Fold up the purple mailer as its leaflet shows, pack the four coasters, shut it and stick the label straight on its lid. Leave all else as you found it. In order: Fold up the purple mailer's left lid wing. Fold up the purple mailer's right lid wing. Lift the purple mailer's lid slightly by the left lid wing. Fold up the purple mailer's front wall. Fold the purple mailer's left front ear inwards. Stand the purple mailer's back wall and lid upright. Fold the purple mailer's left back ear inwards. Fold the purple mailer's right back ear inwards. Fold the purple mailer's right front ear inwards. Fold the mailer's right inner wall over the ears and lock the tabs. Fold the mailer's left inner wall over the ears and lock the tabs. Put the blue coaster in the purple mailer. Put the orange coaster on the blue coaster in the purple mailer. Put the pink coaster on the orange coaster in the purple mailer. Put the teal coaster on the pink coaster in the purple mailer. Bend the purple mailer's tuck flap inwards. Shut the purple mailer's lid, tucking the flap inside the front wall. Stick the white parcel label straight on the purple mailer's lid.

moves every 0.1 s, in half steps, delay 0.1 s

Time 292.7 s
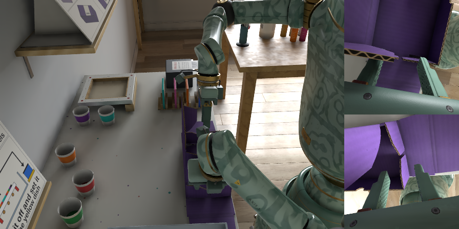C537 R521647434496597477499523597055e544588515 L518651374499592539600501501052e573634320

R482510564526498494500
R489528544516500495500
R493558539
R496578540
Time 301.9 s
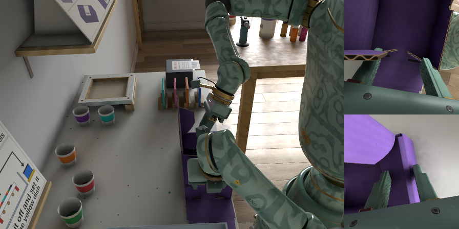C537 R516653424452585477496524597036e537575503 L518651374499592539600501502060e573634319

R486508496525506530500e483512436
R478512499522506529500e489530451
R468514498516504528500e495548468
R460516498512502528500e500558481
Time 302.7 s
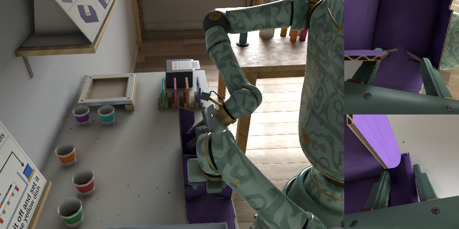C537 R506656423424565497496500600037e534588488 L518651374499592539600501502060e573634319

hold
R497502499500500500493
R497504502
R497506502500500500493e504516511
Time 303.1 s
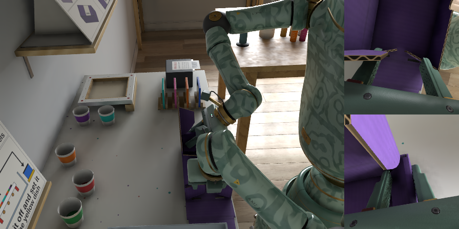C537 R506656424423564497497500600031e534589488 L518651374499592539600501502061e573634319

R496508505e506524518
R496510505499500498493e506522518
R496510505
R496510505499500498493
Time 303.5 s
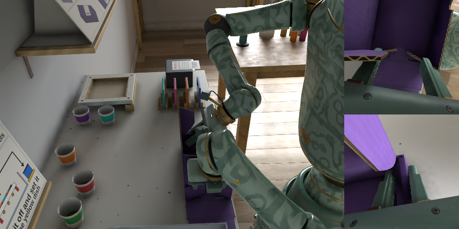C537 R506657425423564498497500600022e535592491 L518651374499592539600501502060e573634319

R497512506
R495514508502500499493
hold
hold
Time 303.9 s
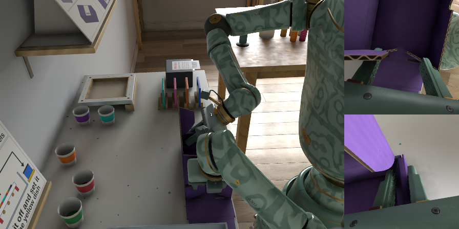C537 R506657425423564496496502600020e536592492 L518651374499592539600500502061e573634319

R494514506505500497492
hold
hold
R495510503505500497510
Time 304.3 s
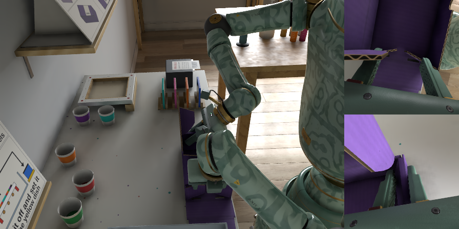C537 R506657425423564496496502600020e536593492 L518651374499592539600500502061e573634319

R496504500
R497494495
R499488494
hold
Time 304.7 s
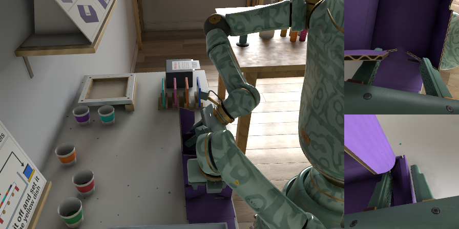C537 R506657425424565497496501600030e536592492 L518651374499592539600500502060e573634319

hold
hold
R499502503500500500493
R498502504
R499502505
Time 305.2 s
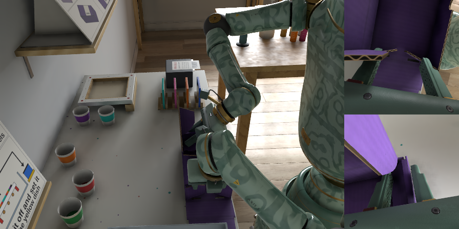C537 R506656425424565497496500600030e535592492 L518651374499592539600500502060e573634319

R499504505500500500493
R499504505
R499504505502502499493
hold
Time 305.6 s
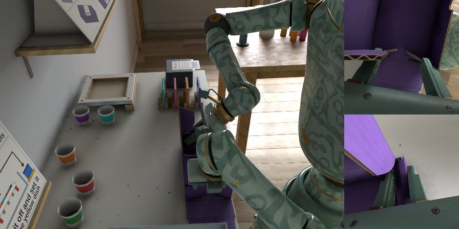C537 R506656426424564496496501600019e536592493 L518651374499592539600500502060e573634319

R498504504503500501493
R498504504503500501504
hold
hold
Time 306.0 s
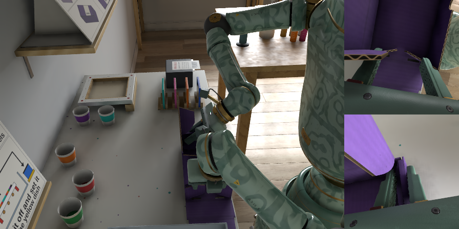C537 R506656426424564496496502600018e536592493 L518651374499592539600500502060e573634319

hold
hold
R499512503511502496516
R502518499518502492500
R503516494519500489500
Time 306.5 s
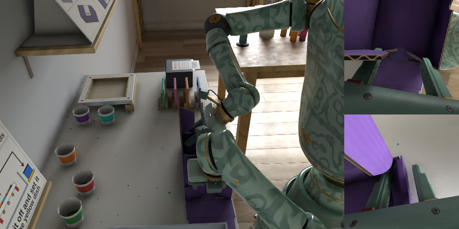C537 R506657426425566499497498600034e536592492 L518651374499592539600500502060e573634319

R504514495517500490500e494492471
R502510496512500493500
hold
hold
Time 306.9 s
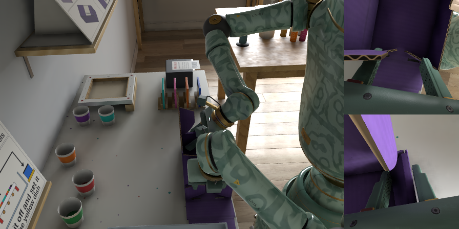C537 R506659425429570506496488599034e535591487 L518651374499592539600500502060e573634319

R498500501
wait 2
R498500501500500500493
hold
R498500504500500500493
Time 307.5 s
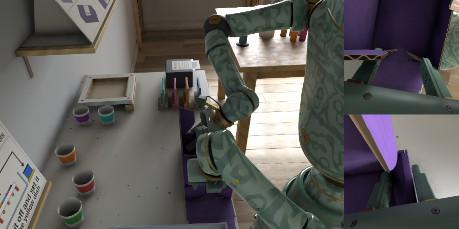C537 R506659425429570505496488599029e535591487 L518651374499592539600500502060e573634319

R498500504
R499502503500502500493
R499500503497502499500
R498500501495502499493
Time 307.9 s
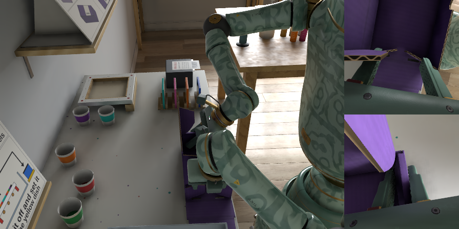C537 R506659426429570504496490599020e535591488 L518651374499592539600500502061e573634319

R498500501495502499500
R498502501495500499494
R498500501496500500500
R499500498496500500497
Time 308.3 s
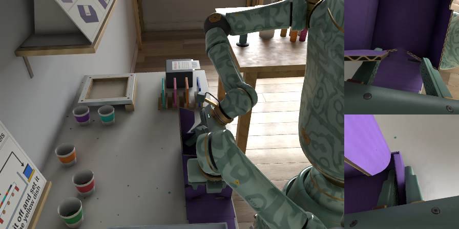C537 R506659426429571501496495600012e536591492 L518651374499592539600500502061e573634319

R499498498493500500500
R499498498495500499497
R499498498497500499504
hold
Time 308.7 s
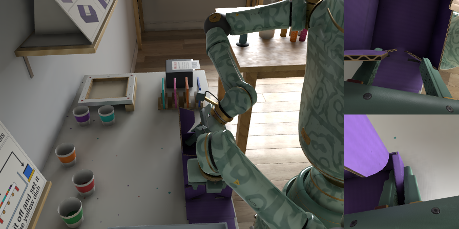C537 R506659427429571498497499600009e536592493 L518651374499592539600500502060e573634319

hold
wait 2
R495504499499498510506
R490508499498498520500
R489510497496498525500e510540501
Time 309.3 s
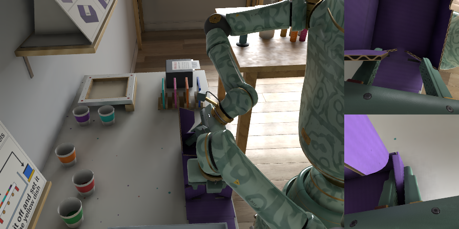C537 R506659427426568499497499600010e536593493 L518651374499592539600501502060e573634319

R490516499497498523506e515550505
R493518500497498515500e512538505
R493518500e506522503
hold
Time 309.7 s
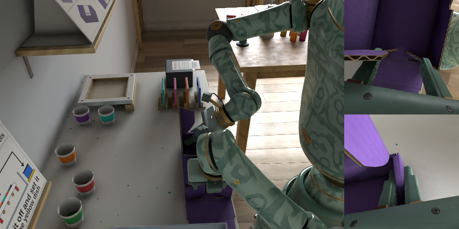C537 R505659427420560498497500600010e538599493 L518651374499592539600501502061e573634320

hold
R495514499500498504500 L500514500497502499500
R496508500500500500500 L498508501500500500500
hold
hold
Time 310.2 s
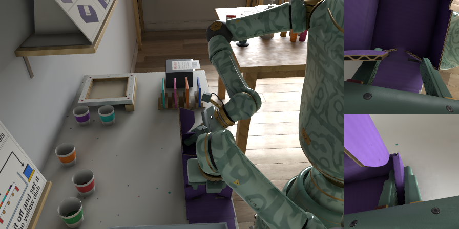C537 R505659427421561498497500600010e538599494 L518651374499592539600500502061e573634319

hold
B500496499
B502484498
B504468496
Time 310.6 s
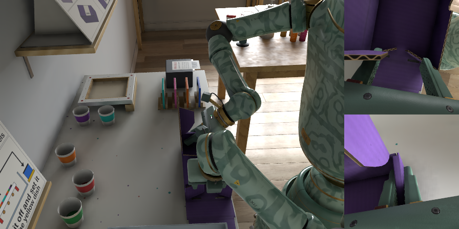C537 R505659427421561498497500600010e538599494 L518651374499592539600501502061e573634320

B505456495
B506451494
B506454494
L500508500 B504465496
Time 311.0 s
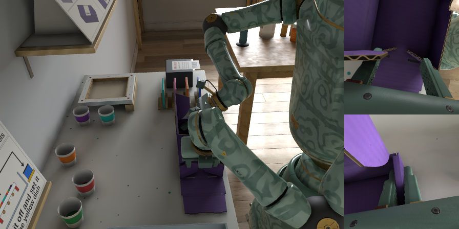C537 R503659448421561499499500600009e537599512 L515651396499592539600501501061e570634337

B502481498
hold
hold
hold
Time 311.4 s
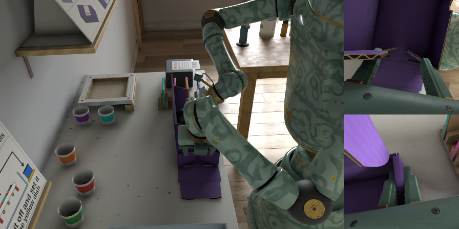C537 R502659457421561500499500600009e536599523 L514651404499592539600501500061e568634348

hold
R500500500500500500500 L500498496500500500500
L496482474496494498500
R499500498 L492466456492486495500
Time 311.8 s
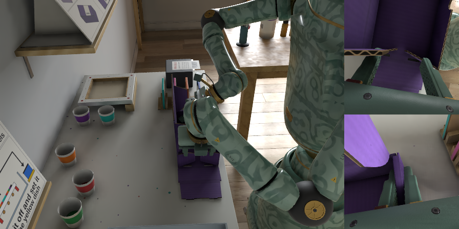C537 R502659456421562499499500600010e536598523 L514650403499592539600500501062e568634347

L496470458492466491500
L499486470490448487500e501474469
L501496478489438486500e500480477
L500500481488432484500e497476476
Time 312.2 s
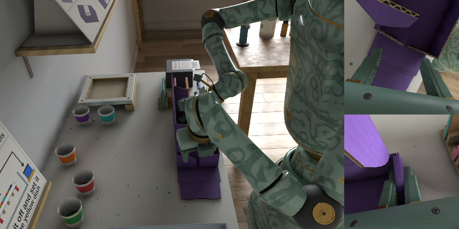C537 R502659456421561500499500600009e536598523 L513645395496595532595494530062e566627339

L500502481488430484500e495472475
L503502482488430484500e492470479
L504500484490430483500e489470481
L503500482490430483500e487468482
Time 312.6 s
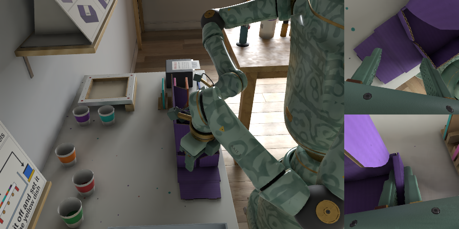C537 R502659456421562500499500600009e536598523 L513646391493597522572489569062e565621334

L503502482488430484500e486466485
L505502481488432484500e486466488
L506510478489438486500e491476489
L504526475492446486500
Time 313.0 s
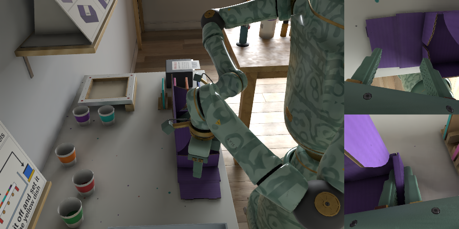C537 R502659456421562500499500600009e536598523 L514646387497599510521491597062e562614331

L503558466495464491500
L504578460498484497500
L504558472
hold
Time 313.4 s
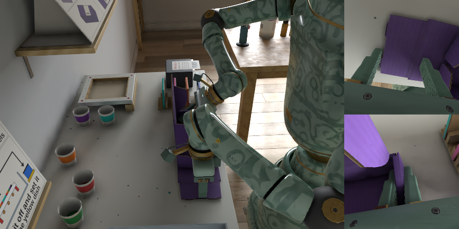C537 R502659456421562500499500600009e536598523 L514659379501600507498493600062e566616329

hold
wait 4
L501498502
hold
hold
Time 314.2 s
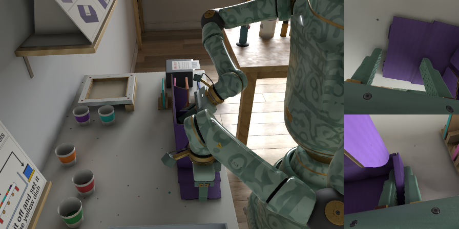C537 R502659456421562500499500600009e536598523 L514660379500600507498493600062e567617329

hold
L500508500
L499518498
L501522497e510518508
L502518499
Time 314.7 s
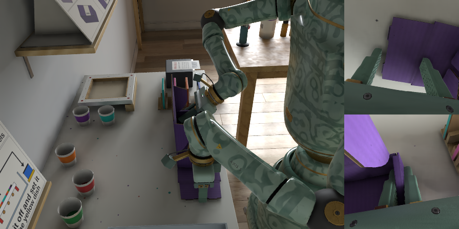C537 R502659456422562500499500600009e536598523 L514661379500600507498493600062e568618329

L502510499
hold
hold
L501508506
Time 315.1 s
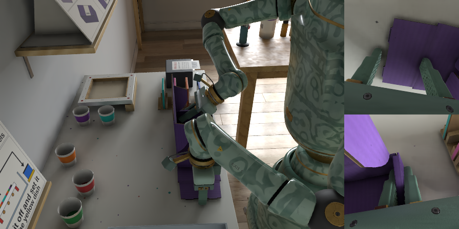C537 R502659456421562500499500600009e536598523 L514663379500600506498494600061e568620330

L501506513
L501506521503500501497
L502504522
L501500521
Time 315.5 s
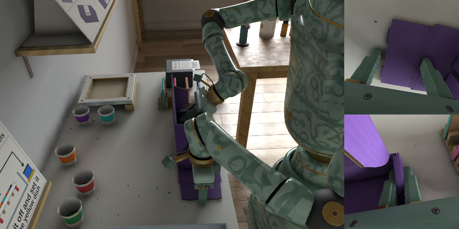C537 R502659456421562499499499600009e536598523 L514663380499600504498496600060e567620331

L501494513
L501484513
L501472513
L501466518
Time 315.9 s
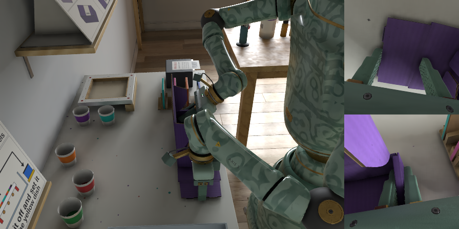C537 R502659457422562500499499600010e536598523 L514662382499600505498495600060e566619331

L502466522
L501468530
L501470537
L501476537
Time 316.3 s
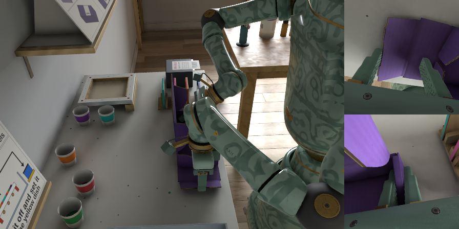C537 R502659457422562500499499600010e536598523 L514655384499600505498495600060e563615331

L501486530
L501496518
hold
L502506499
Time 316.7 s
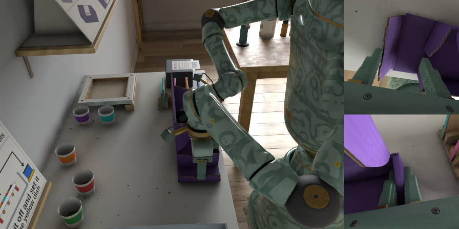C537 R502659457422562500500499600010e536598523 L514651390499600505498495600060e559613333

L501508486
L502504457e528504477
L502498433e538496466
L503494450502500499500e527494475
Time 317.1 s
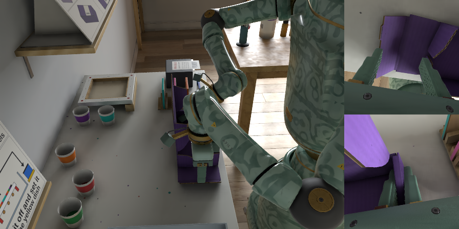C537 R502659456422562500499500600010e536598523 L514651385500600506498494600059e562613331

Le508496490
hold
L500500500
L500500493499500503477
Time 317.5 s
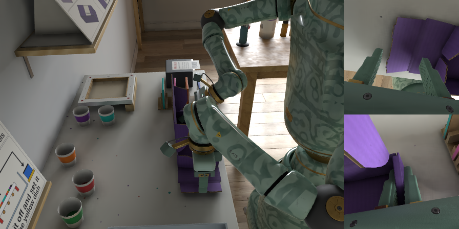C537 R502659456422562500499500600009e536598523 L514651379500600507498493600059e565613327

R500504500 L501508462502500515500
R500506500 L501514434504498526500
R500506500 L503514438503498524500
L500510461500498516500
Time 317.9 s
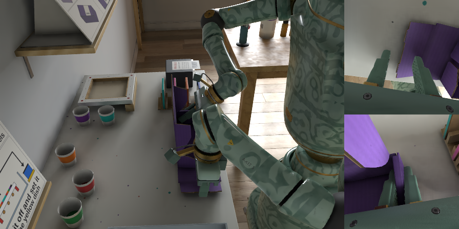C537 R502659456422562500499500600009e536598523 L514652372490599508498492600036e573614322

L499514482502498508500
L499522494506500503500e522516501
L499532498510500501500
L501538502513500499500
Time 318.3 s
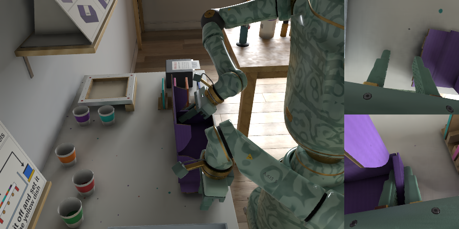C537 R502659456422562499499500600009e536598523 L514655366483598509498490599036e581615319

L501528502509500499500
L500512504505500501500
L499500514508500502500
L501496525514500501500
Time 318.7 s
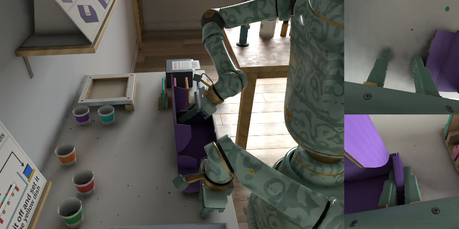C537 R502659456422562499499500600009e536598523 L514661366482597517499482598036e585618320

L500494535521500499500
L500494547527500498500
L500494551532500500500
L498488543533500501500e513522511
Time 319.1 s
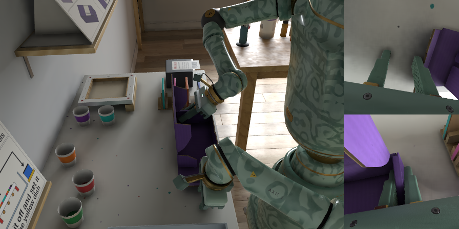C537 R502659456422562500499499600010e536598523 L514660373482594531499469595036e585619320

L500478535533500501500
L500474532532498500500
L500474535533500501500
L497474539533500501500
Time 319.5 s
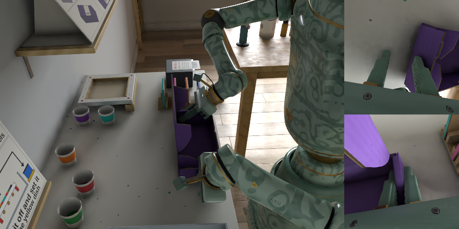C537 R502659456422562500499499600010e536598523 L514656381482583552498447585036e588623322

L498476540534502499500
L498482540532506495500
L501488537529512490500
L500492532524516486500
